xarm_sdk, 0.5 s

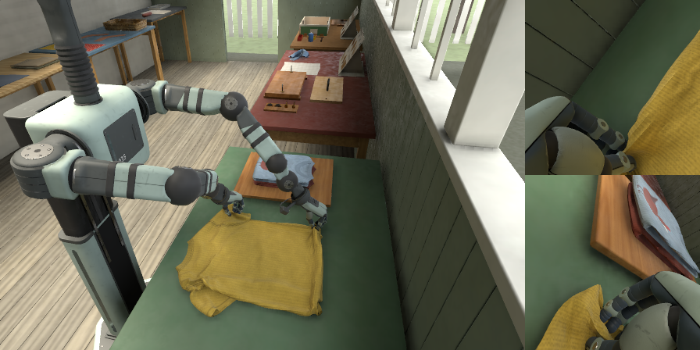R 358 172 813, 2 2 -100, 49 87 2, 14, tips 12 22 104, 18 49 106, 4 49 105, -11 44 102. L 667 139 825, 7 0 -100, -100 1 -7, 0, tips 12 -29 105, 18 -42 105, 3 -42 106, -10 -38 102. Base. Camera 676 -679 1610, -19 80 -58, 98 22 -2
right.set_servo_cartesian([358.0, 171.7, 813.4, 178.7, 0.4, 150.5])
right.set_gripper_position(150)
right.move_thumb(12.2, 22.4, 104.0)
right.move_index(17.5, 49.4, 105.6)
right.move_middle(3.5, 49.1, 105.1)
right.move_ring(-10.7, 43.7, 102.0)
left.set_servo_cartesian([666.7, 139.0, 825.3, -176.3, 0.0, -90.3])
left.set_gripper_position(0)
left.move_thumb(12.2, -29.4, 104.9)
left.move_index(18.0, -41.7, 105.4)
left.move_middle(3.0, -41.6, 105.7)
left.move_ring(-10.5, -38.5, 102.1)
base.move(0.0, 0.0, 0.0)

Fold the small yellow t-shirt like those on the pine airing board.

right.set_servo_cartesian([355.8, 167.7, 810.0, 179.1, 0.5, 150.5])
right.set_gripper_position(0)
right.move_thumb(12.8, 32.1, 104.7)
right.move_index(17.6, 38.4, 104.0)
right.move_middle(3.5, 39.7, 105.3)
right.move_ring(-10.7, 38.8, 102.1)
left.set_servo_cartesian([667.0, 139.1, 825.2, -176.3, 0.1, -90.3])
left.set_gripper_position(4)
left.move_thumb(18.0, -68.1, 82.9)
left.move_index(14.9, -19.2, 93.2)
left.move_middle(4.3, -29.7, 99.3)
left.move_ring(-10.5, -38.4, 102.1)
base.move(-0.1, 0.0, 0.0)
